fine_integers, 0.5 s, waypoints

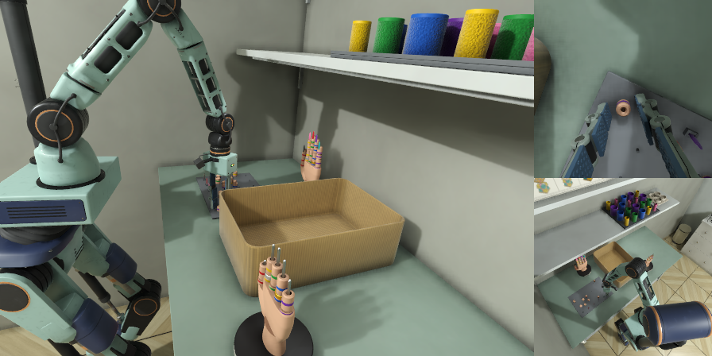R 407 144 34, 0 -1 -100, -79 62 0, 37. Base. Camera 377 -792 531, 18 90 -39, 98 -17 6
40660,14352,3388,13743,-28190,71,3692,0,0,0

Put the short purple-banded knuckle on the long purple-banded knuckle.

40643,14334,3385,13753,-28188,76,96,22,-34,1
